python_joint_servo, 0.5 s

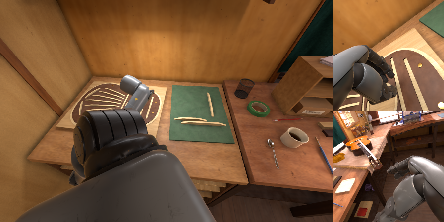R joints -40 60 64 119 -85 63 -129, 417 -425 1244, 47 60 -65, 77 -64 -3, 96, tips 17 -13 122, 29 106 123, 6 107 125, -18 107 121. L joints -30 15 43 123 14 -72 29, 233 644 937, 3 5 -100, -46 -89 -6, 15, tips 17 -31 123, 25 -63 124, 6 -62 125, -13 -40 67. Torso joints 725. Base. Head 62 48. Camera 86 70 1478, 31 59 -75, 89 -46 0
right.servo_j([-0.695, 1.050, 1.112, 2.069, -1.479, 1.096, -2.252])
right.gripper.move(0.096)
right.move_thumb(0.017, -0.013, 0.122)
right.move_index(0.029, 0.106, 0.123)
right.move_middle(0.006, 0.107, 0.125)
right.move_ring(-0.018, 0.107, 0.121)
left.servo_j([-0.525, 0.257, 0.748, 2.148, 0.236, -1.265, 0.512])
left.gripper.move(0.015)
left.move_thumb(0.017, -0.031, 0.123)
left.move_index(0.025, -0.063, 0.124)
left.move_middle(0.006, -0.062, 0.125)
left.move_ring(-0.013, -0.040, 0.067)
torso.move(0.725)
base.move(0.000, 0.000, 0.000)
head.move(1.091, 0.843)

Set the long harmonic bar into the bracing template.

right.servo_j([-0.695, 1.049, 1.111, 2.068, -1.478, 1.096, -2.253])
left.servo_j([-0.309, 0.238, 0.439, 2.153, -0.088, -1.412, 0.694])
left.move_thumb(0.017, -0.030, 0.124)
left.move_index(0.025, -0.062, 0.124)
